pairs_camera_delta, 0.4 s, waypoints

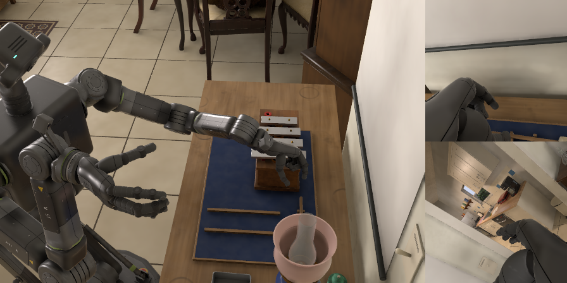R -102 54 832, 97 -20 12, 23 71 -66, 96, tips 15 -12 123, 21 106 124, 4 106 125, -13 107 122, -28 104 102. L 249 111 1422, 29 91 30, -93 34 -15, 25, tips 15 -19 125, 15 -74 125, 7 -43 74, -10 -40 66, -21 -39 60. Base. Camera 1233, -5 -73 -68

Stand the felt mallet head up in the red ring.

R: position x=+0 y=+0 z=+0 rotation rx=-0.1 ry=+0.0 rz=+0.0 | L: position x=+9 y=+103 z=-73 rotation rx=+3.6 ry=+19.4 rz=+16.3 grip=+1 thumb thumb_x=+0 thumb_y=+1 thumb_z=+0 index index_x=+0 index_y=+1 index_z=+0 middle middle_x=+0 middle_y=+0 middle_z=+0 ring ring_x=+0 ring_y=+0 ring_z=+0 little little_x=+1 little_y=+0 little_z=+0 | base forward=+0 left=+0 turn_left=+0.0
